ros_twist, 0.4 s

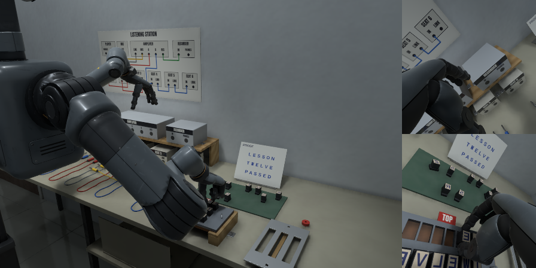R 484 -257 72, -1 0 -100, 97 -24 -1, 9, tips 17 28 123, 25 62 125, 6 44 67, -13 42 59. L 583 168 345, 0 0 -100, -100 0 0, 96, tips 17 13 122, 29 -106 123, 6 -107 125, -18 -107 121. Base. Camera -225 -776 607, 75 59 -31, 61 -79 -1

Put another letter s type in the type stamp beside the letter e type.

right_twist: {linear: {x: 0.000, y: 0.000, z: 0.004}, angular: {x: 0.00, y: 0.00, z: 0.00}}
right_gripper: {position: 0.011}
right_thumb: {thumb_x: -0.001, thumb_y: -0.001, thumb_z: 0.000}
right_index: {index_x: 0.001, index_y: 0.009, index_z: 0.001}
right_middle: {middle_x: 0.000, middle_y: 0.000, middle_z: 0.010}
right_ring: {ring_x: 0.000, ring_y: -0.003, ring_z: 0.008}
left_twist: {linear: {x: 0.000, y: 0.000, z: 0.000}, angular: {x: 0.00, y: 0.00, z: 0.00}}
left_gripper: {position: 0.096}
left_thumb: {thumb_x: 0.000, thumb_y: 0.000, thumb_z: 0.000}
left_index: {index_x: 0.000, index_y: 0.000, index_z: 0.000}
left_middle: {middle_x: 0.000, middle_y: 0.000, middle_z: 0.000}
left_ring: {ring_x: 0.000, ring_y: 0.000, ring_z: 0.000}
cmd_vel: {linear: {x: 0.000, y: 0.000}, angular: {z: 0.000}}
